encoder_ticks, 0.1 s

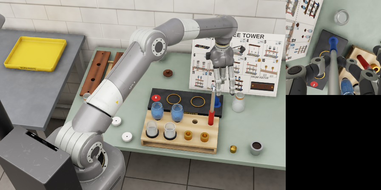R joints 1 65 -21 52 -1 78 96, 782 -136 206, 0 -1 -100, -74 -68 1, 11, tips 0 -18 175, 30 95 176, 0 17 178, -30 94 176. Torso joints 833. Base. Camera -382 -606 1451, 54 41 -74, 55 -83 -7
2063,2787,1806,2642,2033,2936,3139,11,0,-18,175,30,95,176,0,17,178,-30,94,176,833,0,0,2048

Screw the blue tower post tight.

2074,2786,1826,2637,2019,2936,3062,14,0,-20,175,30,95,176,0,19,178,-30,94,176,833,0,0,2048
